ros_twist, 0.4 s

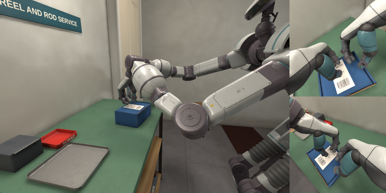R 790 -59 945, -42 39 -82, 89 34 -30, 23, tips 21 36 153, 30 80 155, 6 79 155. L 814 12 939, -26 -8 -96, -96 17 24, 23, tips 21 -36 153, 29 -79 154, 5 -79 154. Base. Camera 518 856 1211, 23 -94 -27, -97 -23 -1

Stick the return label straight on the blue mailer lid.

right_twist: {linear: {x: -0.003, y: 0.000, z: -0.044}, angular: {x: 0.00, y: 0.01, z: -0.02}}
right_gripper: {position: 0.023}
right_thumb: {thumb_x: 0.000, thumb_y: 0.000, thumb_z: 0.000}
right_index: {index_x: 0.000, index_y: 0.000, index_z: 0.000}
right_middle: {middle_x: 0.000, middle_y: 0.000, middle_z: 0.000}
left_twist: {linear: {x: 0.006, y: 0.000, z: -0.039}, angular: {x: 0.00, y: 0.01, z: 0.00}}
left_gripper: {position: 0.023}
left_thumb: {thumb_x: 0.000, thumb_y: 0.000, thumb_z: 0.000}
left_index: {index_x: 0.000, index_y: 0.000, index_z: 0.000}
left_middle: {middle_x: 0.000, middle_y: 0.000, middle_z: 0.000}
cmd_vel: {linear: {x: 0.000, y: 0.000}, angular: {z: 0.000}}
